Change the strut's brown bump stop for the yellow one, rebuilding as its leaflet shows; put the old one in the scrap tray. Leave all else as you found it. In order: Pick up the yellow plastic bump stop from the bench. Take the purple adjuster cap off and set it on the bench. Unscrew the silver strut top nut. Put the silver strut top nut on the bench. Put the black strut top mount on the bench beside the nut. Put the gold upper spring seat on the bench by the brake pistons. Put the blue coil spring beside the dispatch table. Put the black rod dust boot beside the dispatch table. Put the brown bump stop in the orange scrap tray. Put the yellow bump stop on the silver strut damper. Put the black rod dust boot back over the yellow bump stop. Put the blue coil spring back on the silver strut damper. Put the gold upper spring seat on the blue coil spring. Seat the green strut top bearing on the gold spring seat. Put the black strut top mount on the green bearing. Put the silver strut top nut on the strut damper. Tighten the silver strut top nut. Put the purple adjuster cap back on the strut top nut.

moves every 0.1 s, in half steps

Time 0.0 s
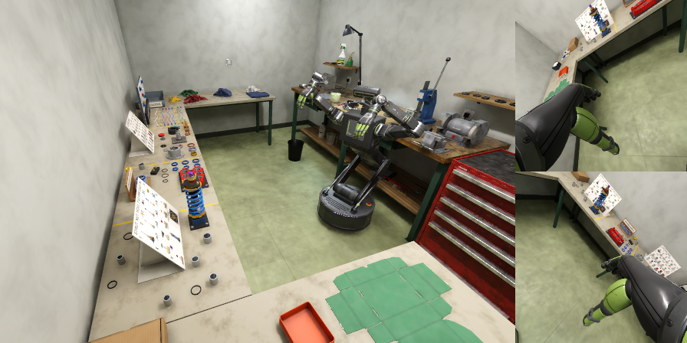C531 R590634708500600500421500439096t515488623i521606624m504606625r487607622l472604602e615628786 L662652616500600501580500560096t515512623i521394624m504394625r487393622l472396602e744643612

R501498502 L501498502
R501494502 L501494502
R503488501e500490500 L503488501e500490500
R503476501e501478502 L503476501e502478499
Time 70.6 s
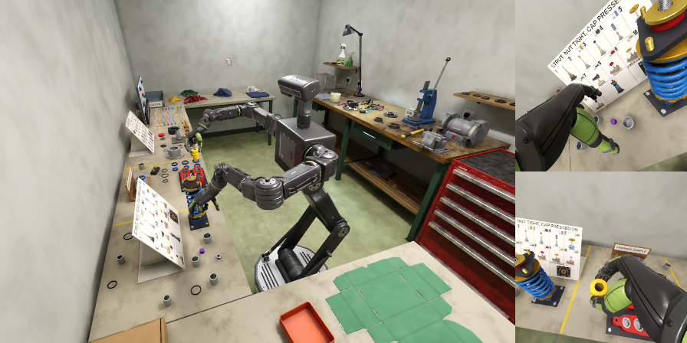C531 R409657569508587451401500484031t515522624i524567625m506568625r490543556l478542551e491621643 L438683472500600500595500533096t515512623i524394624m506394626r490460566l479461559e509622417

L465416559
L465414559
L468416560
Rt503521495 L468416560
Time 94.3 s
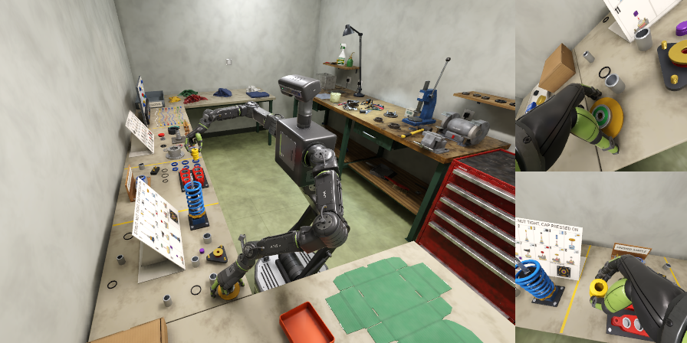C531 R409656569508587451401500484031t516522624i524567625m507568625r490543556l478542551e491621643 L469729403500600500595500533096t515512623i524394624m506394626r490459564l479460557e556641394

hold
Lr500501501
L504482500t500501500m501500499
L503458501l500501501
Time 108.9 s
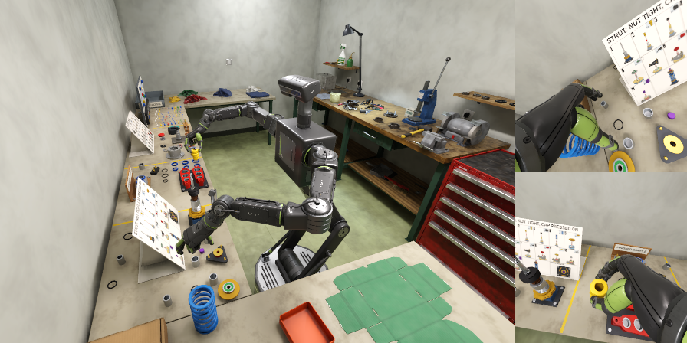C531 R409656569508587451401500484031t515522624i523567625m507568625r490543556l478542551e491621643 L442677414494599516594500533095t515508624i524398626m507398625r490460566l479461560e544627395

L478486603512500504500
L478486603512500504500
L479488601512500504500
L479488599510500505500
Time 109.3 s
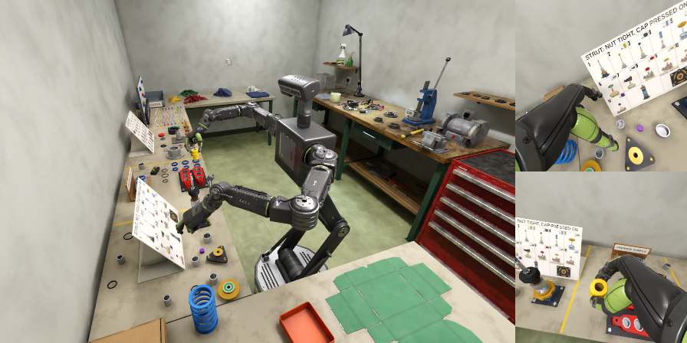C531 R409657569508587451401500484031t515522624i523567625m507568625r490543556l478542551e491621643 L436674437491596525594500533095t515508624i524398626m507398625r490460566l479461560e535627398

L479488601510500505500e450500526
L479488601512500504500e451498528
L479486601513500506500e447502534
L479488601510500505500e444504539
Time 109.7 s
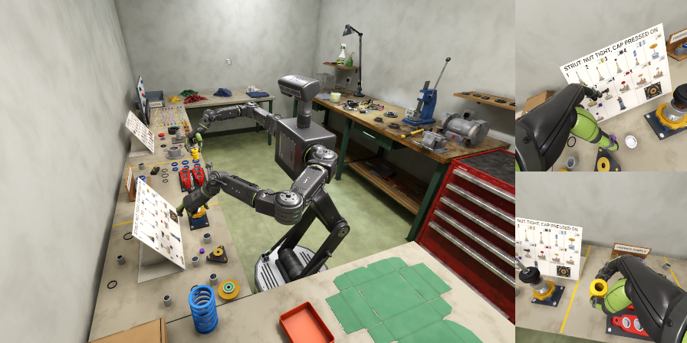C531 R409657569508587451401500484031t515522624i523567625m507568625r490543556l478542551e491621643 L431672460488594533594500533095t515508624i524398626m507398625r490460566l479461560e523627404

L479488601512500504500
L479488599513500506500
L479488601513500506500
L479486601510500505500e447502555
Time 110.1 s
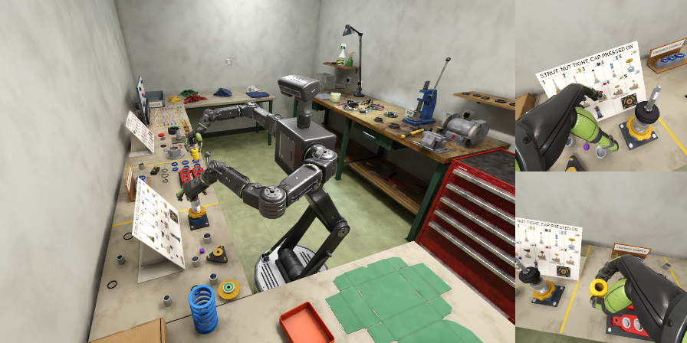C531 R409657569508587451401500484031t515522624i523567625m507568625r490543556l478542551e491621643 L425670483486590542594500533095t515508624i524398626m507398625r490460566l479461560e512629414

L479494594510500505500
L481504587510500505500
L485524570
L488542552503500501500
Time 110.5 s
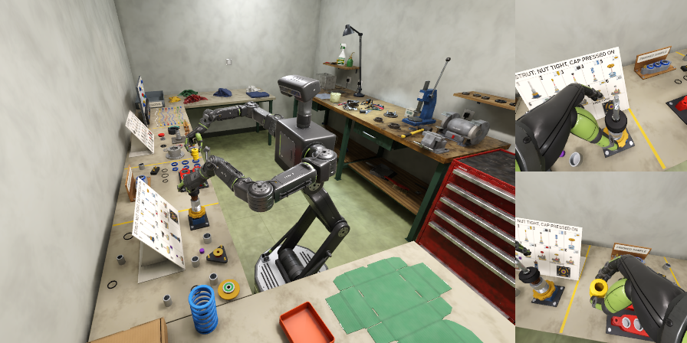C531 R409657569508587451401500484031t515522624i523567625m507568625r490543556l478542551e491621643 L420673501484587546594500533095t515508624i524398626m507398625r490460566l479461560e502632426

L492548535
L495544526e489522526
L498528516501500502500
L500510504
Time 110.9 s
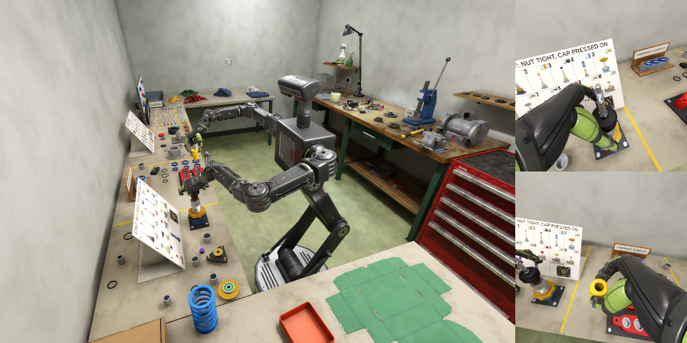C531 R409657569508587451401500484031t515522624i523567625m507568625r490543556l478542551e491621643 L418681506484587547594500533095t515508624i524398626m507398625r490460566l479461560e499637432

hold
L504498499
Li500499500m499501500
Lt500495500i500503500m499505500
Li500503500
Li500501499m500505500
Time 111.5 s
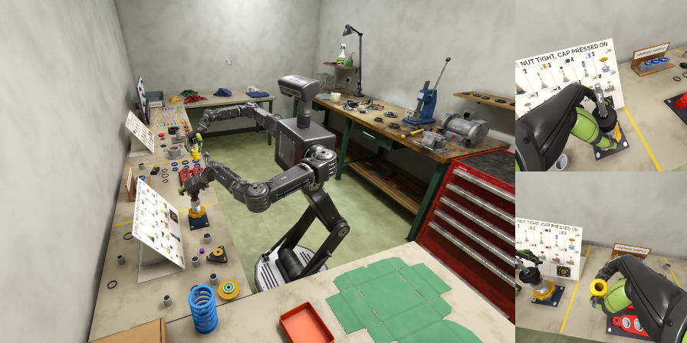C531 R409657569508587451401500484031t515522624i523567625m507568625r490543556l478542551e491621643 L418681506483587547594500533086t515504625i523403627m506401625r490460566l479461560e499638432

Lt500496500m500505500
Lt500496500m500505500
Lt500495500i500492498m500505500
Lt500496500i500491498m500505500
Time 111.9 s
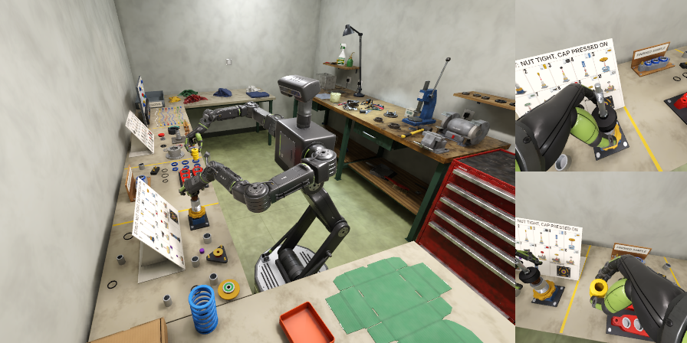C531 R409657569508587451401500484031t515522624i523567625m507568625r490543556l478542551e491621643 L418681506484587547594500533079t515499625i523403627m506407625r490460566l479461560e499638432

Lt500496500m500505500
Lt500496500m500505500
Lt500496500m500505500
Lt500496500m500505500
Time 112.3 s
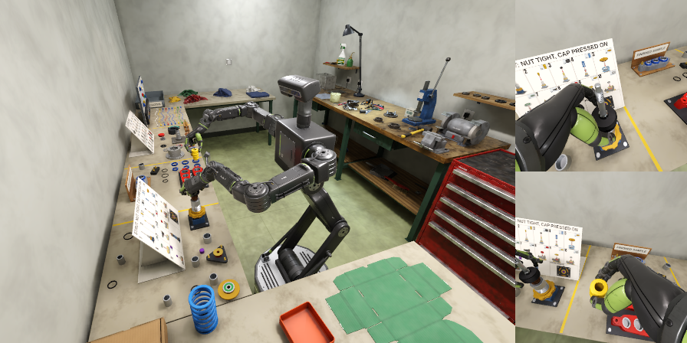C531 R409657569508587451401500484031t515522624i523567625m507568625r490543556l478542551e491621643 L418681506483587547594500533073t515494625i523398626m506413625r490460566l479461560e499638432

Lt500496500m500505500
Lt500496500m500505500
Lt500497500m500505500
Lt500497500m500505500
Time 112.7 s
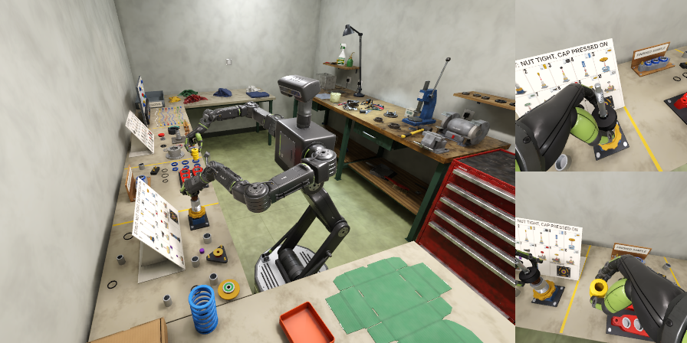C531 R409657569508587451401500484031t515522624i523567625m507568625r490543556l478542551e491621643 L418681506483587547594500533066t515490625i523398626m506420625r490460566l479461560e499638432

Lt500497500m500505500
Lt500497500m501505500
Lt500497500i500501500m500502499
Lt500489499i500504501m500505498r500500498l500500498
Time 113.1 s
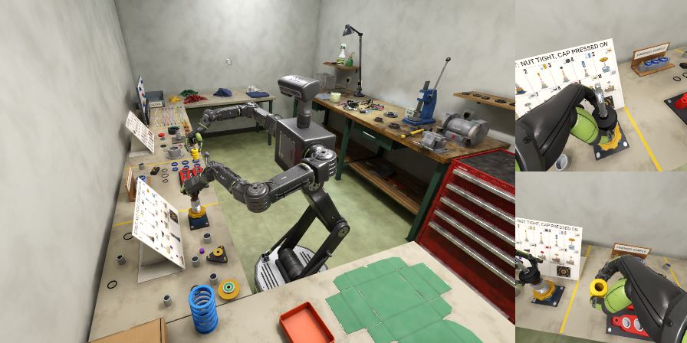C531 R409657569508587451401500484031t515522624i523567625m507568625r490543556l478542551e491621643 L418681506483587547594500533063t515489625i523399626m506423626r490460566l479461560e499638432

Lt501481498i500508502m500508498r500500497
L504482499t501481497m500509498l501500497
L504460499t500481497i500504500m500512497r500500497
L501438497m500513497r500500497l501500497
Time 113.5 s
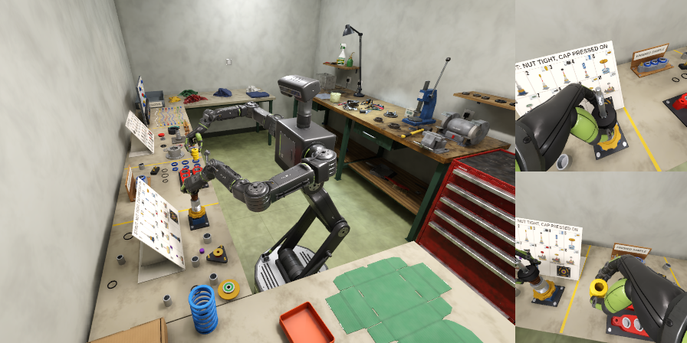C531 R409656569508587451401500484031t515522624i523567625m507568625r490543556l478542551e491621643 L419678506483587547594500533054t516484624i523409628m506421625r490460563l479461557e499636431

L501420497m500515497r500500497
L504410499i500498499r500500497l500500498e493446503
L504408500t499484498m500516496r500500497l500500498e493444505
L504410499e496450506
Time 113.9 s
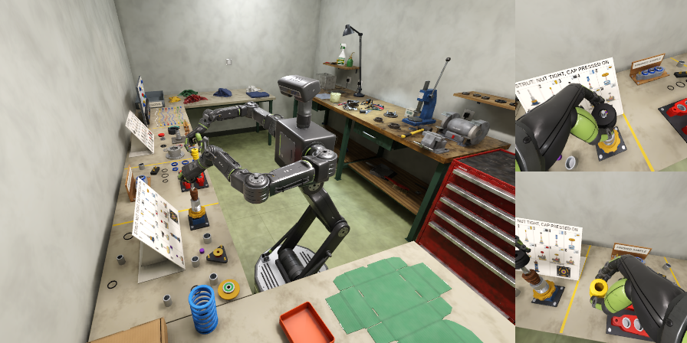C531 R409657569508587451401500484031t515522624i523567625m507568625r490543556l478542551e491621643 L418660506483587547594500533052t516484624i522414629m506420626r491460559l479461554e498625431

L504412499r500499498l500499498e497454508
L504418499e498458507
L504428499e496464512
L510450483r499499499l500499499e506476493
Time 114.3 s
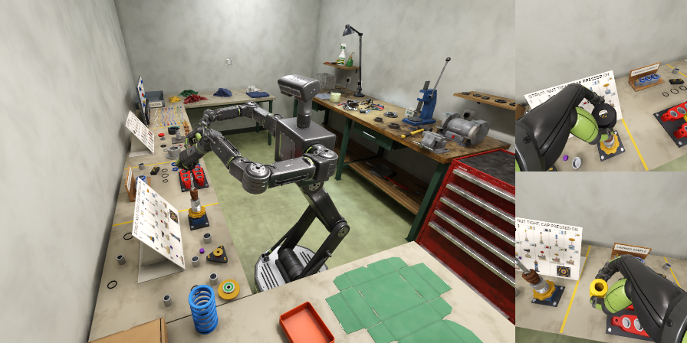C531 R409657569508587451401500484031t515522624i523567625m507568625r490543556l478542551e491621643 L418642506483587547594500533051t516484624i522414629m506420626r491459557l479460552e498616432

L523488459
L533520436
L540540422r500499499l500499499
L544546416
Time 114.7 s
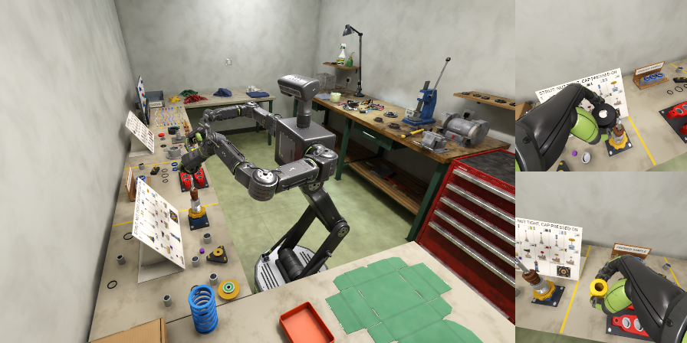C531 R409657569508587451401500484031t515522624i523567625m507568625r490543556l478542551e491621643 L425645494483587547594500533051t516484624i522414629m506420626r490458556l478459551e505619421

L544548416e561528431
L544550416
L545550418
L544548416
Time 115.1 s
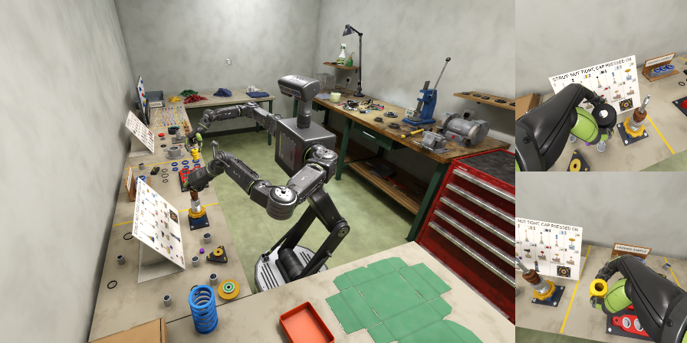C531 R409657569508587451401500484031t515522624i523567625m507568625r490543556l478542551e491621643 L434656475483587547594501533051t516484624i522414629m507420626r490458556l478458551e520626407

L542548417
L544548414
L544548416e580512462
L545548418
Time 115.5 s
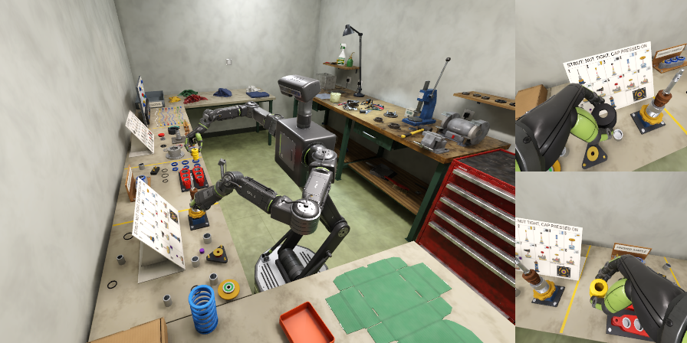C531 R409656569508587451401500484031t515522624i523567625m507568625r490543556l478542551e491621643 L444667457483587547594501533051t516484624i522414629m507420626r490458556l478458551e538631397

L542548417
L542548417
L544550416
L544550416
